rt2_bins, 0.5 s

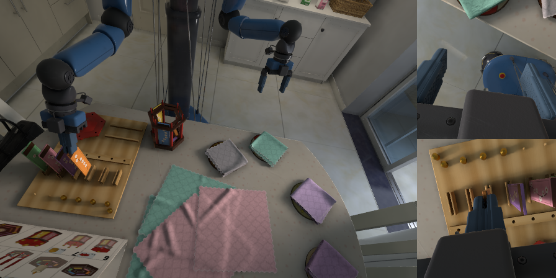R 590 -403 199, 40 -11 -91, -26 -97 0, 4. L 365 340 243, 26 0 -97, 0 -100 0, 94. Base. Camera 965 -120 768, -55 22 -81, 16 98 15

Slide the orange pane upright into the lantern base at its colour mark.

0 101 183 177 128 128 149 255 128 128 128 128 128 128 0 128 128 128
